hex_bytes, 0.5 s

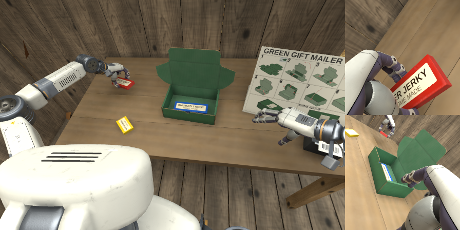R 273 550 326, -30 91 29, -66 -42 63, 96, tips 15 -10 124, 24 103 125, 6 103 125, -10 40 66, -22 40 59. L -331 636 724, 2 100 5, -59 5 -80, 51, tips 15 -11 125, 24 -77 125, 7 -77 125, -10 -43 56, -22 -42 51. Base. Camera 1533, -8 80 60, 100 10 0

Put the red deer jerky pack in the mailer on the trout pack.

800800800800800800000800800800800800800800800800800800800800800800DB57C47219107BB5489F8800800800800800800800800800800800800800800800800800800
